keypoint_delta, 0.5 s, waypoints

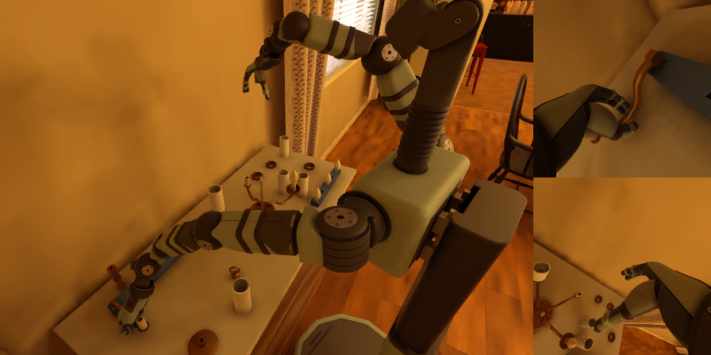R -39 311 861, 0 100 0, -70 0 72, 81, tips 13 -11 103, 20 89 104, 5 90 105, -9 34 55. L -410 841 407, 0 100 -1, 52 1 85, 25, tips 13 -21 104, 20 -58 105, 6 -58 106, -8 -34 56. Base. Camera 1642, -1 60 80, 100 2 0

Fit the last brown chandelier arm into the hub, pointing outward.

R500500500t500500500i500500500m500500500r500500501 L500500500493499489507500512t500495500i500507500m500509499r500500500 B500500500
